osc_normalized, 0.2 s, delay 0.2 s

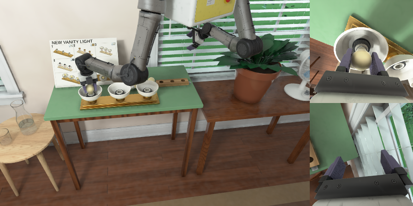R 268 -257 230, 72 19 -67, 64 -56 53, 94. L 332 467 114, 0 0 -100, -21 -98 0, 47. Base. Camera -715 850 874, 60 -50 -63, -63 -78 2

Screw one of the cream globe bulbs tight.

[0.000, 0.000, 0.000, 0.000, 0.000, 0.000, -1.00, 0.000, 0.000, -0.006, -0.002, -0.001, -0.668, 0.22, 0.000, 0.000, 0.000]
